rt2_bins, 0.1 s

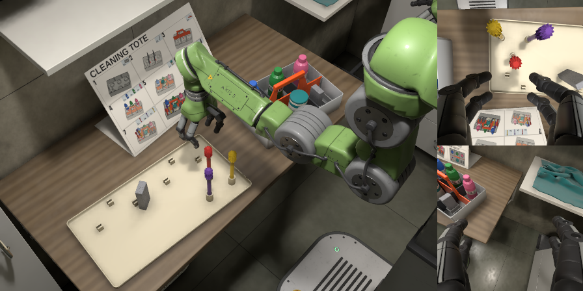R 326 -489 260, 73 16 -67, 36 -92 18, 126, tips 18 -74 147, 18 74 147, -18 74 147, -18 -74 147. L 513 222 180, -5 1 -100, 6 100 1, 57, tips 18 37 146, 18 -36 146, -18 -37 146, -18 37 146. Base. Camera -79 778 1204, 41 -43 -80, -73 -68 -1

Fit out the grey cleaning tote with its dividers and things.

0 128 128 128 128 128 128 0 128 128 128 128 128 128 128 128 128 128 128 128 131 144 125 128 127 142 139 128 128 128 128 128 128 128 128 128 128 128 128 128 128 128
